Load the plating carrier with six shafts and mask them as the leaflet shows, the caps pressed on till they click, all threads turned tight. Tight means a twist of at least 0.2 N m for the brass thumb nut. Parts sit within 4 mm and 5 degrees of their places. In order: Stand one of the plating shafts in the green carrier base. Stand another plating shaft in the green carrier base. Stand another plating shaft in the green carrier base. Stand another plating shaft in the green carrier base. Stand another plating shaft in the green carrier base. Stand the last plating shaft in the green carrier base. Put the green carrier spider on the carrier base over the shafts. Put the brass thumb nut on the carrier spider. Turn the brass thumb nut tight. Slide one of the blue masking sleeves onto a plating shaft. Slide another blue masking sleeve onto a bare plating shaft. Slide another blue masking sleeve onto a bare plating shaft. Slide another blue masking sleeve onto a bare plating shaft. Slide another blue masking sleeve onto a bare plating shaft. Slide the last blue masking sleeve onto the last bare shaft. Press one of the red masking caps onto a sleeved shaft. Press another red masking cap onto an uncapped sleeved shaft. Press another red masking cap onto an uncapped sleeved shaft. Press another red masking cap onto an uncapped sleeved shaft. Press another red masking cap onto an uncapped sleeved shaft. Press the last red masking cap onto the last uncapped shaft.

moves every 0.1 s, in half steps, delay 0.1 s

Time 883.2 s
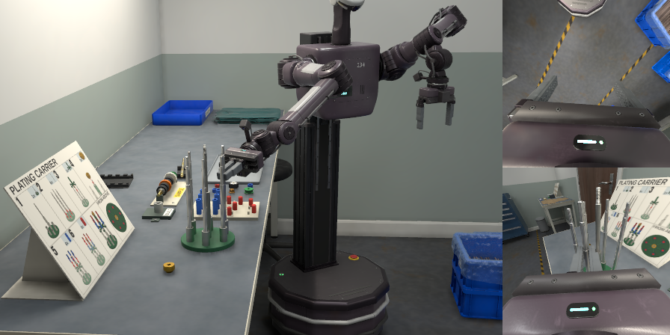C516 R480619635449521416415500552010e567567736 L651609738500600500590500543110e678527808

R501506503
R503506504
R503506504
R501506503500500500510
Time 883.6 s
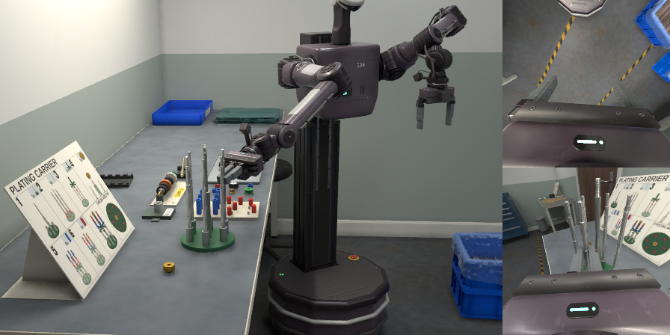C516 R480621635449521416415500552010e566568736 L651609738500600500590500543110e678527808

R501502503500500500508
hold
hold
hold
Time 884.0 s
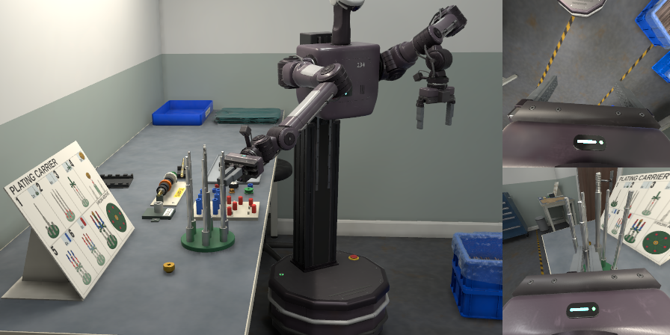C516 R480622635449521416415500552011e566568736 L651609738500600500590500543110e678527808

hold
hold
R501498503
hold
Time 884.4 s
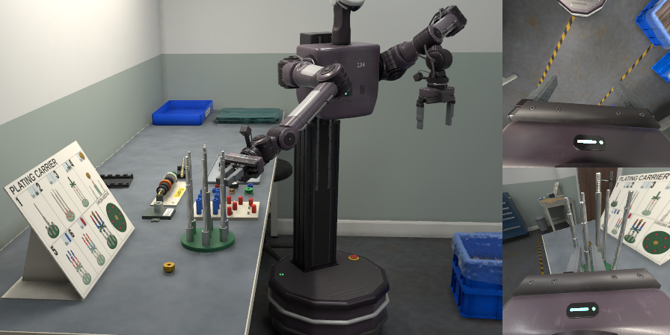C516 R480622635449521416415500552018e566569736 L651609738500600500590500543110e678527808

hold
hold
hold
hold
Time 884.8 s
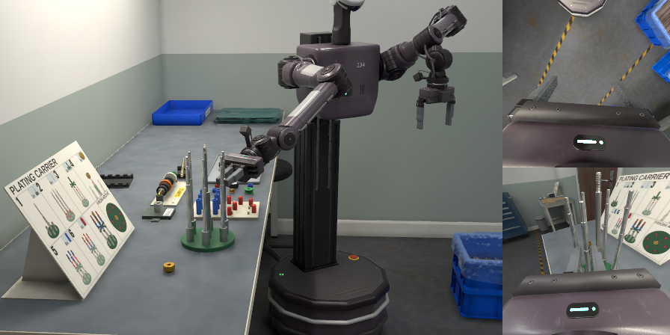C516 R480622635449521416415500552018e566569736 L651609738500600500590500543110e678527808

hold
hold
R506496514
R510494528498500499500
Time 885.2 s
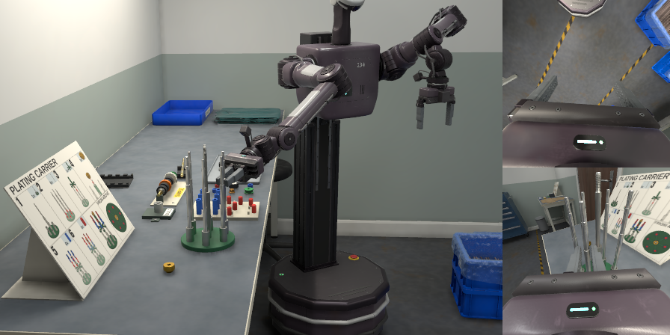C516 R480622636449521416415500552018e567568736 L651609738500600500590500543110e678527808

R507494544496504495500
R493498562494508490500
R468502576489514486500e499478502
R445506584486520479500
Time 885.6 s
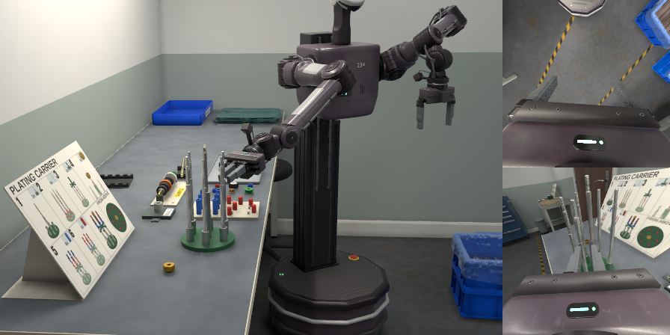C516 R479622646447520418417506555018e570564738 L651609738500600500590500543110e678527808

R428508587483524476500e484488492
R420510589482526473500e482506491
R419514591482526473500
R419512591482528473500
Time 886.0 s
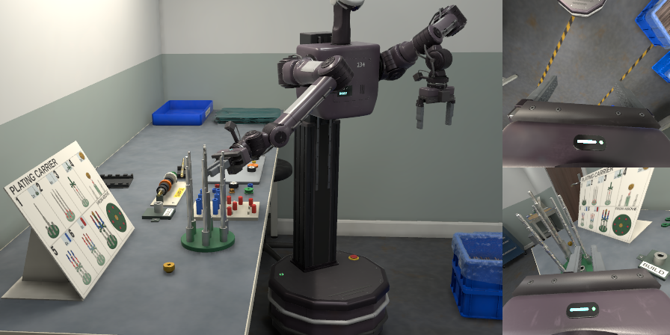C516 R463625665436522426432528567018e565563736 L651609738500600500590500543110e678527808

R419510591482528473500
R421512592482526473500
R421512592482526473500
R422514590484526474500
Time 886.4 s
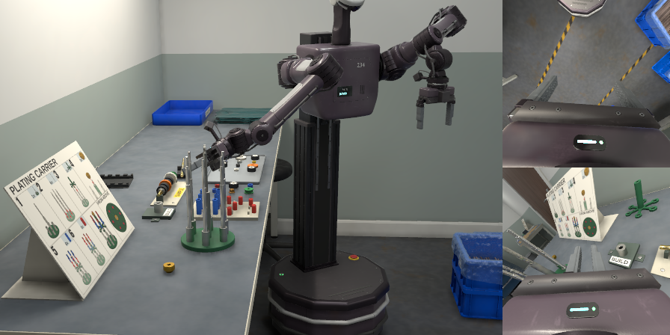C516 R445628685427527437455550574018e554559733 L651609738500600500590500543110e678527808

R422514590482526473500e433480490
R421512592482526473500e427480494
R421512592482526473500e425484497
R422514590482526473500
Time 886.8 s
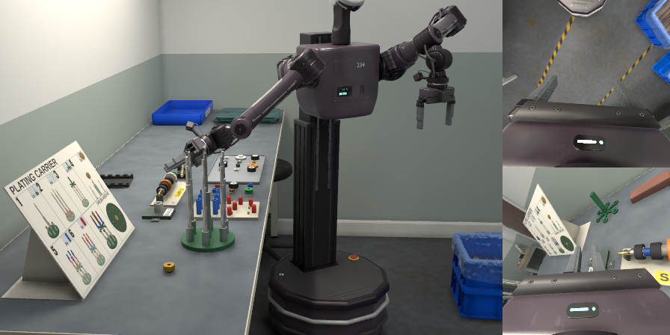C516 R428631705422535448482567572018e538555731 L651609738500600500590500543110e678527808

R425514589482528473500
R425514589484528474500
R424514591482526473500
R424514591482526473500
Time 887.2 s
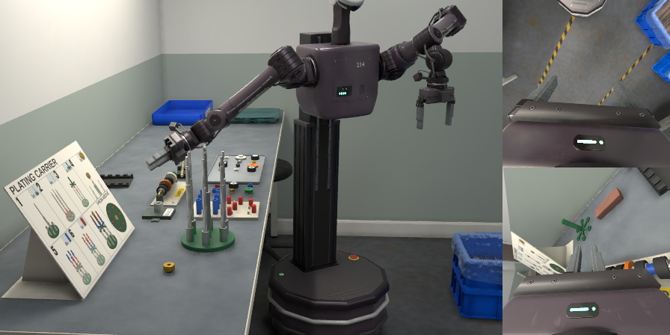C516 R410635724421545459511577563018e520554733 L651609738500600500590500543110e678527808

R425512589482526473500e415500526
R426514590482526473500e411502533
R426514590482526473500
R426514590482526473500
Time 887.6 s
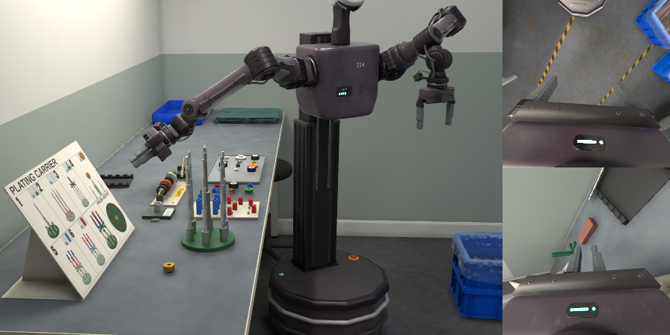C516 R393639744424556468538579547018e501555740 L651609738500600500590500543110e678527808

R426514590482526473500
R427514589482526473500
R427514589482526473500
R427514589482526475500
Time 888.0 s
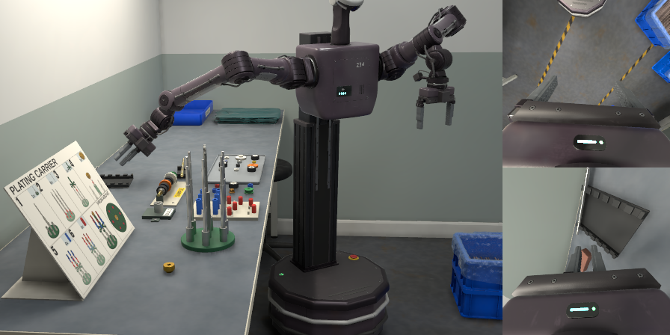C516 R377643763431568474562574527018e482560753 L651609738500600500590500543110e678527808

R429514581483524476500
R437516571486520479500
R451518551489514486500
R463518533494510490500
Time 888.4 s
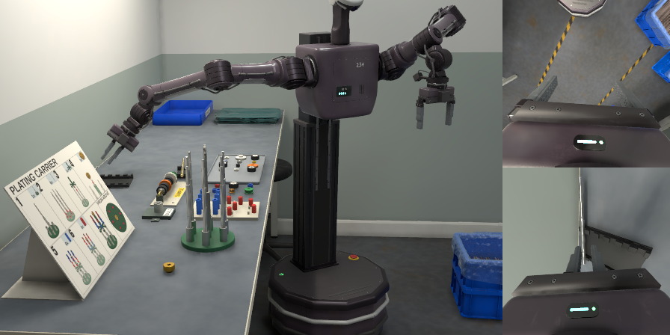C516 R362647780440576477577563507018e468570771 L650609738500600500590500543110e678527808

R477512515
R488508505
R496504500499500502500
hold
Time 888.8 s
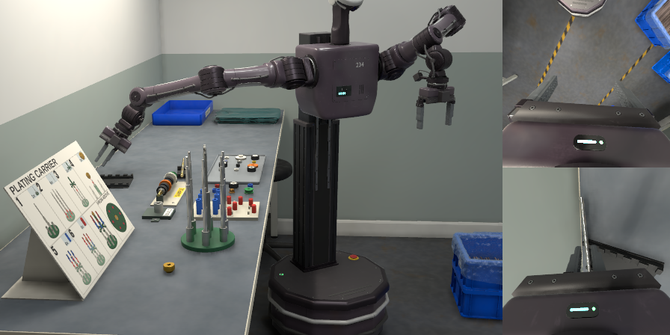C516 R357650783441578477579561503018e466573777 L651609738500600500590500543110e678527808

hold
hold
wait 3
R499502502
R493510501
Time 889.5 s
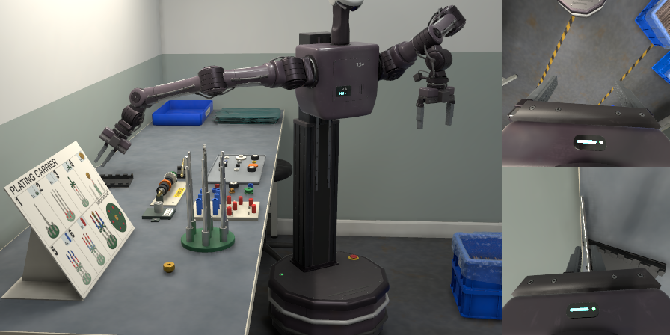C516 R357650783441578477579561503018e466573777 L651609738500600500590500543110e678527808

R486520502500502500500
R479526502
R477530502
R479530502
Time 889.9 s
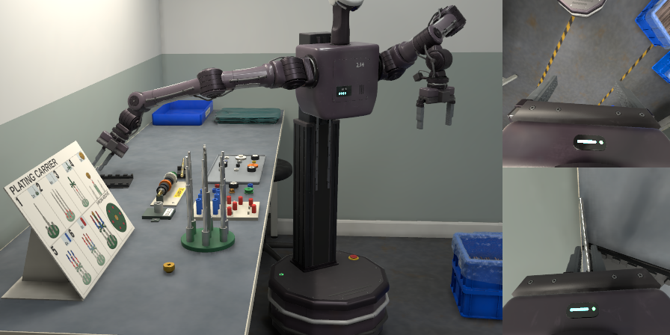C516 R353655782441578478579561502018e463578785 L651609738500600500590500543110e678527808

R486522502
R490512502
hold
hold
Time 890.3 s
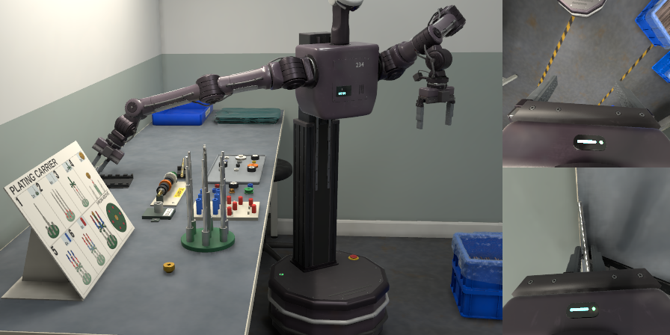C516 R350660782441578478579561502018e462584794 L651609738500600500590500543110e678527808

hold
R504498502500500500482
hold
hold
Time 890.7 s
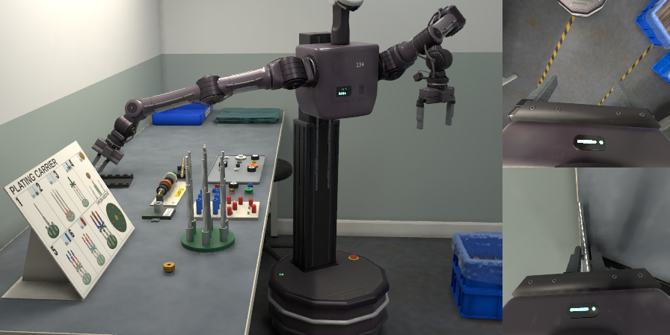C516 R350660782441578478579561502018e462583794 L651609738500600500590500543110e678527808

hold
hold
hold
hold
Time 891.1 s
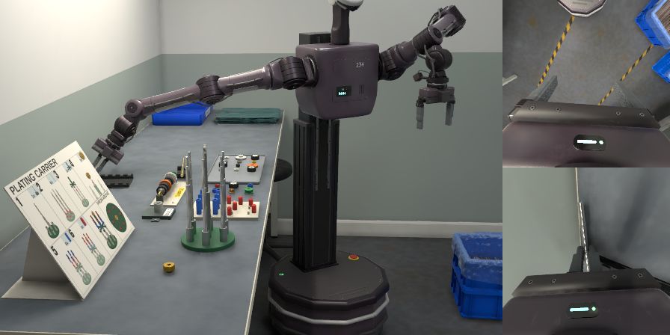C516 R350660782441578478579561502010e462583794 L651609738500600500590500543110e678527808

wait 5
R504488500
R506476501
R510458494501498503500
R519446485504494506500
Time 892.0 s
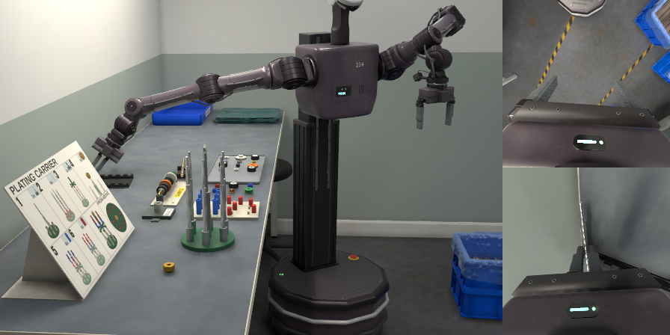C516 R350657782441578478579561503010e463579787 L650609738500600500590500543110e678527808

R534442466508486511500
R547444452512478515500
R560448436517472520500
R569452427518468523500e563448404
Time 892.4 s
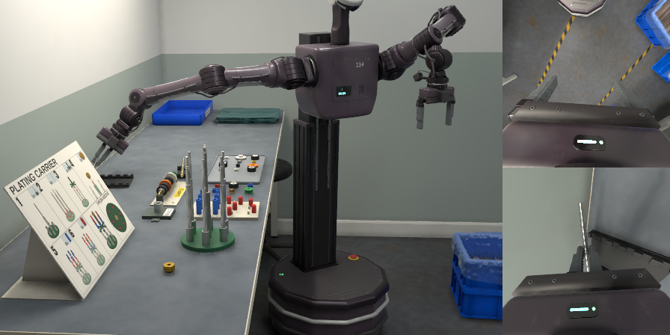C516 R358645773437573476572568517010e472567766 L651609738500600500590500543110e678527808

R572454425519466523500e571462411
R574456426521466524500e575470420
R572456425518466525500
R573454423518466525500
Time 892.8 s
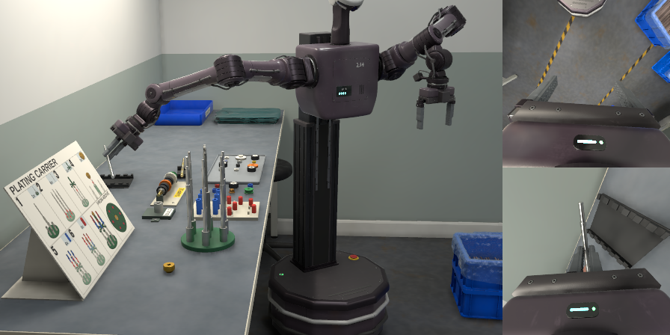C516 R374635756431565469550574545010e488559747 L651609738500600500590500543110e678527808

R571454424519466523500
R572454422519466523500
R573454423519466523500
R573456423519466523500
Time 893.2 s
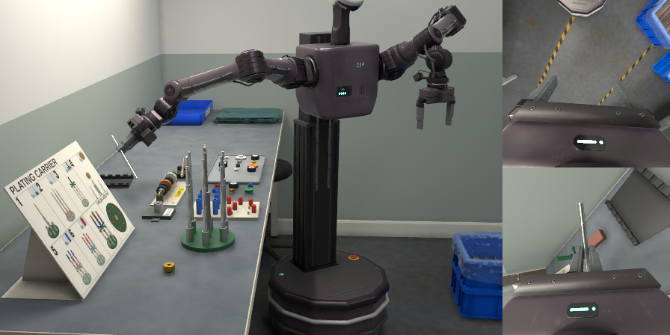C516 R390625738429558460522572566010e507556736 L651609738500600500590500543110e678527808

R573458423518466525500
R574462421517466524500e592514475
R578470419518466523500e589518480
R578476419519466523500
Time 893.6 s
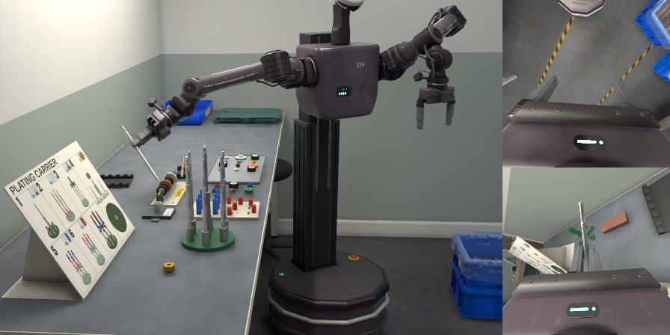C516 R407617720430551450490563577010e527558731 L651609738500600500590500543110e678527808

R580478420518466525500
R580480420518466525500
R581480418519466523500
R580480420519468523500
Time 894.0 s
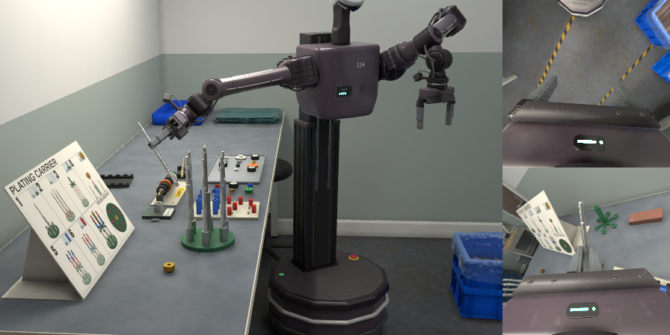C516 R424613701436547440459545579010e546562730 L651609738500600500590500543110e678527808

R580482420518466523500
R581482418518466523500
R582482419518466525500
R581482422518466525500
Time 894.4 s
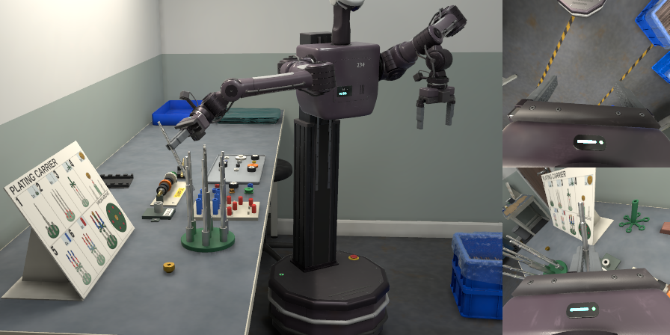C516 R442610682444546431433524570010e560567733 L651609738500600500590500543110e678527808

R575482428518468523500
R564484436515474519500
R549488453511480514500
R533492472507486508500
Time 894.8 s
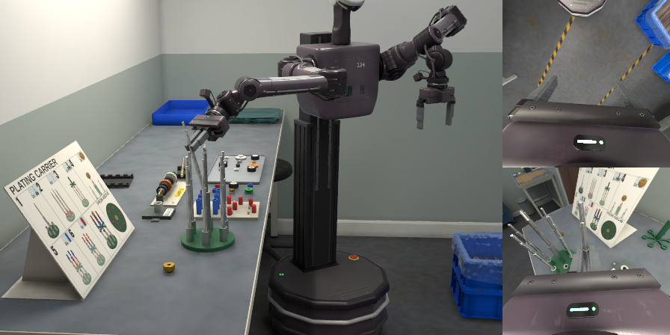C516 R458607667452547425417503555010e566571736 L651609738500600500590500543110e678527808

R514494489
hold
hold
hold
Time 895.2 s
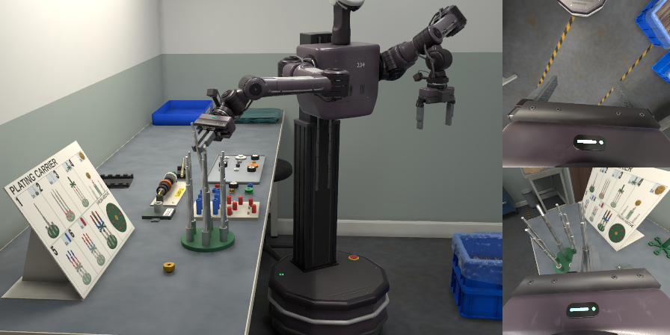C516 R460607664454547425414500552010e567571736 L651609738500600500590500543110e678527808

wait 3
R498496504
hold
R500494504
hold
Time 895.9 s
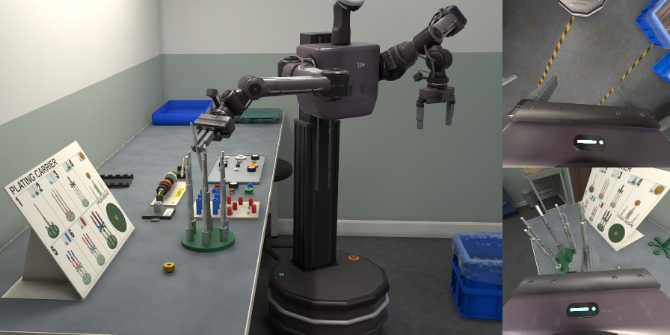C516 R460606664454547425415500552010e567571736 L651609738500600500590500543110e678527808

hold
hold
hold
R501498503
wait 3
R508496493495500504500
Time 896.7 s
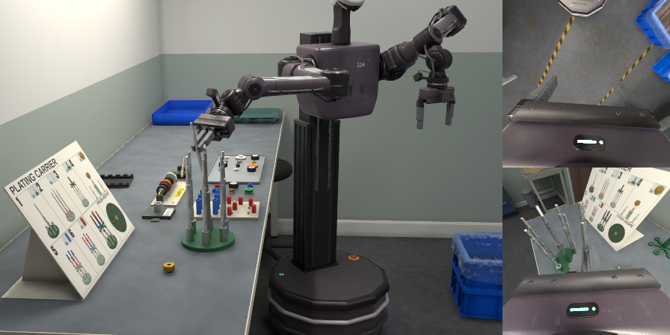C516 R460606664454547425415500552010e567571736 L651609738500600500590500543110e678527808

R517498480490500506500
R529502461484500510500
R536502447477500515500
R536502440474500516500
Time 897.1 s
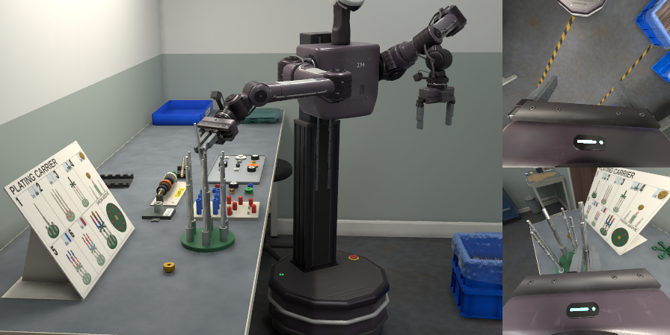C516 R464607657452537421414500552010e572574739 L651609738500600500590500543110e678527808

R530504437477500513500
R515504449485500508500
R502506465491500504500
R498504483
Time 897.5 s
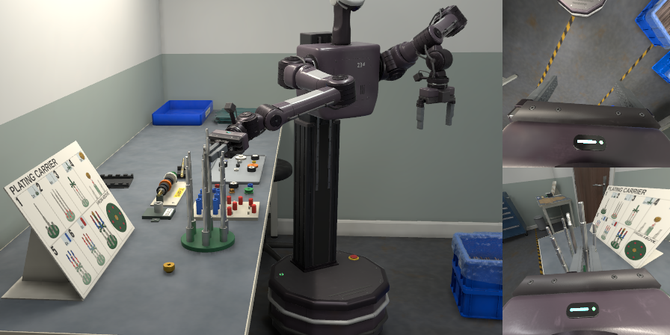C516 R469609644449522417415500552010e571578738 L651609738500600500590500543110e678527808

R497504496
R499500502
hold
R501498503
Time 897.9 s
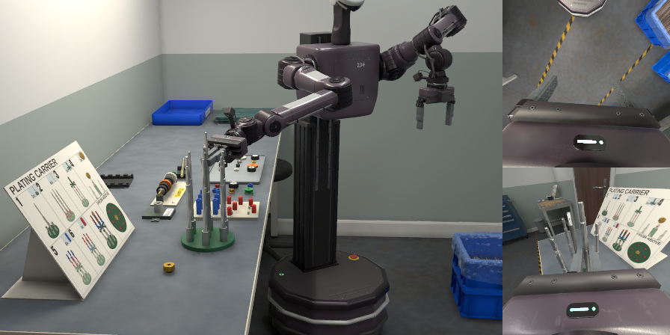C516 R468610643449521416414500552010e570579738 L651609738500600500590500543110e678527808

hold
hold
hold
R501498503499500502500
R501502503
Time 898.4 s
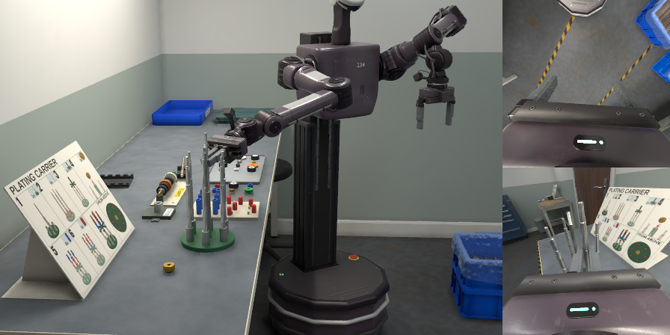C516 R468610642449521416414500552010e570579738 L651609738500600500590500543110e678527808

R501508503
R501508503
R501506503
R501508503
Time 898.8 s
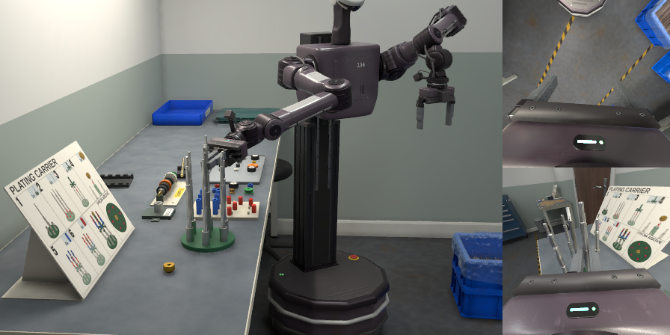C516 R468613642449521416414500552010e569580738 L651609738500600500590500543110e678527808

R501508503
R501508503
R500508504
R500508504
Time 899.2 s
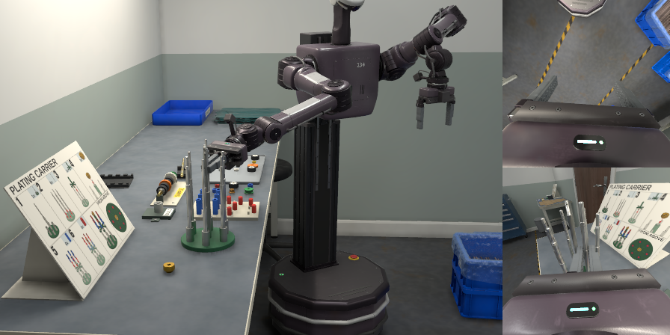C516 R468616642449521416414500552010e569582738 L651609738500600500590500543110e678527808

R501506503
R501506503
R501508503
R501508503
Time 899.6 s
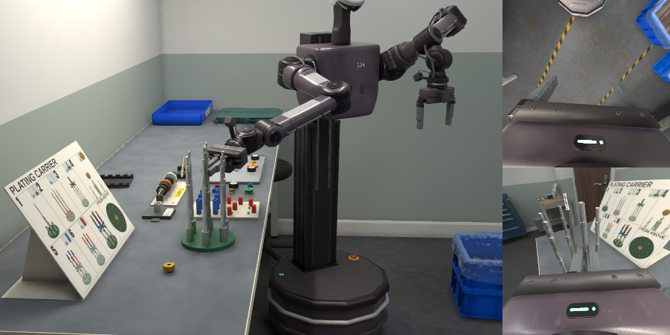C516 R468618642449521416414500552010e568583738 L651609738500600500590500543110e678527808

R501508503
R501508503
R501508503
R503506504
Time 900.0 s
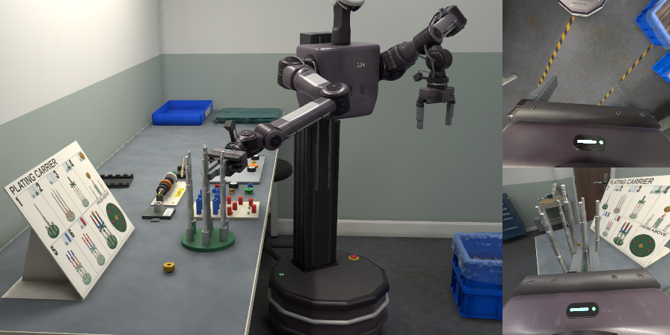C516 R468620642449520416414500552010e568584738 L651609738500600500590500543110e678527808

R501508503500500500510
R501504503500500500509
hold
hold
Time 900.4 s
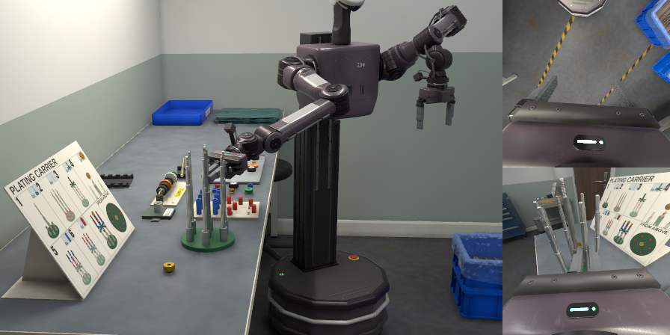C516 R468622642449520416415500552015e568585738 L651609738500600500590500543110e678527808

hold
hold
hold
hold
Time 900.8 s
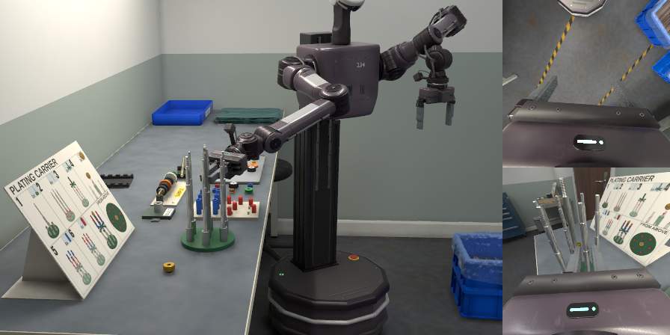C516 R468622642449521416415500552019e568585738 L651609738500600500590500543110e678527808

hold
R507496513
R511492522
R507482530
